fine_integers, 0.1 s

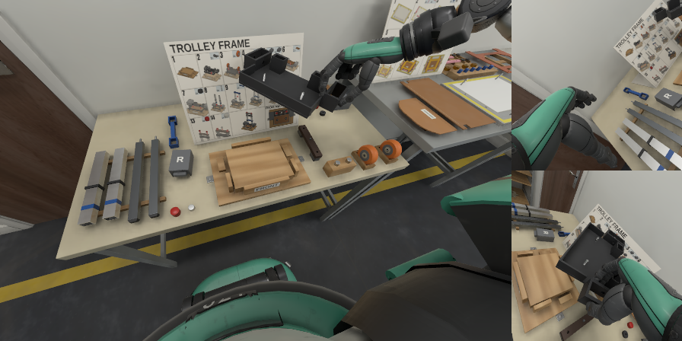R 443 -324 1009, 3 18 -98, 80 59 13, 32, tips 14 25 123, 23 71 125, 7 72 126, -10 43 56, -22 42 51. L 467 329 1062, 23 -11 -97, -87 41 -26, 96, tips 15 12 123, 21 -106 124, 4 -106 125, -13 -107 122, -28 -104 102. Base. Head -17 47. Camera 146 -24 1243, 51 -20 -83, -29 -95 5
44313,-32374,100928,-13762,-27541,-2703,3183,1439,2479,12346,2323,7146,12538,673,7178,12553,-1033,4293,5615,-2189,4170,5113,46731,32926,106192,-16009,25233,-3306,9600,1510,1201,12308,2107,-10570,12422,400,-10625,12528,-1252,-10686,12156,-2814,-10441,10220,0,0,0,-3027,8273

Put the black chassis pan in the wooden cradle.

44682,-31263,98488,-11357,-28875,-2463,1679,1638,5273,11444,2118,5304,12057,603,5535,11853,-1047,4322,5603,-2146,4171,5111,46717,32910,106204,-16008,25233,-3310,9600,1511,1200,12309,2107,-10570,12422,400,-10625,12528,-1252,-10686,12156,-2814,-10441,10220,-1,-1,0,-3027,8273
